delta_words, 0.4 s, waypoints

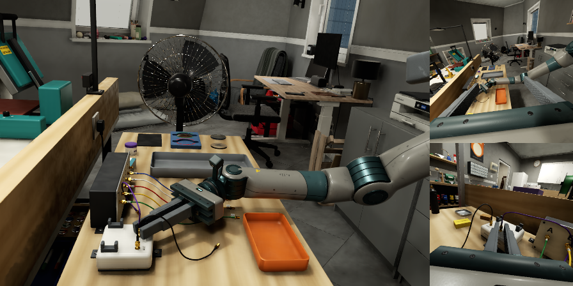R -114 391 606, -71 13 -69, -70 0 72, 14. L 247 18 313, -13 28 95, 99 -2 15, 128. Camera 442, 2 31 95, 100 -8 0

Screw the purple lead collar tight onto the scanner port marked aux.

R left 18 up 5 near 11 tipaway 4 cw 2 tipright 4 open 1 L right 0
